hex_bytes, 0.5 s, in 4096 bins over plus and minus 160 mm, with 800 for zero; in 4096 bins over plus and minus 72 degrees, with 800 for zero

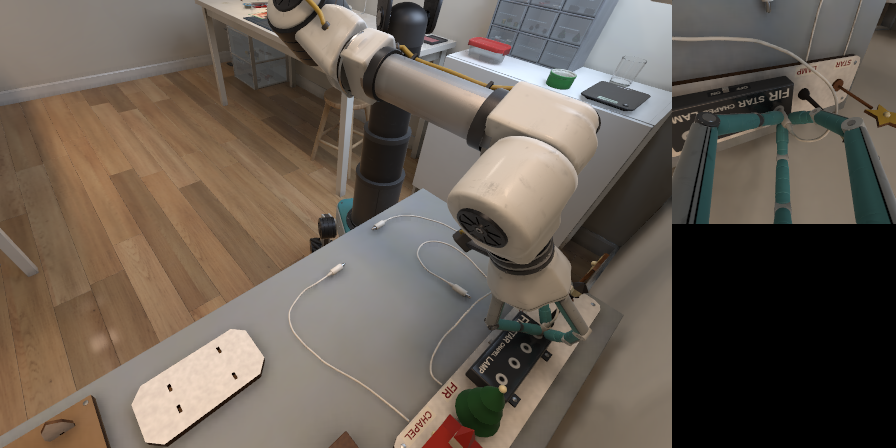R 316 419 233, 55 84 4, 83 -55 13, 5, tips 0 -7 195, 6 8 198, -10 3 199. Base. Camera 473, 3 70 72, 100 -5 0

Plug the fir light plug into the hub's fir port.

7FA7FA808800800800C8D80080D81581680B8377F480281F7FC7FF7FF
